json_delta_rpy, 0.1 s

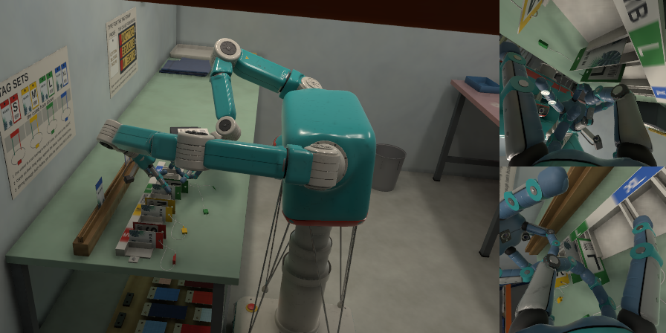R 457 23 69, 68 37 -64, -68 -1 -73, 0, tips 0 -6 111, 87 0 116, 0 5 110, -87 0 116. L 480 54 97, -70 -33 -64, 68 0 -74, 13, tips 0 13 111, 96 0 109, 0 -13 111, -96 0 109. Base. Camera 227 1302 788, 0 -89 -46, -100 -5 8

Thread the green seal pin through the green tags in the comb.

{"right": {"position": {"x": -7.8, "y": -4.8, "z": 1.3}, "rotation": {"roll": -2.3, "pitch": 2.4, "yaw": 0.9}, "grip": 0.04, "thumb": {"thumb_x": 0.0, "thumb_y": -4.0, "thumb_z": 1.0}, "index": {"index_x": 5.0, "index_y": 0.0, "index_z": -4.0}, "middle": {"middle_x": 0.0, "middle_y": 5.0, "middle_z": 1.0}, "ring": {"ring_x": -3.8, "ring_y": 0.0, "ring_z": -3.2}}}
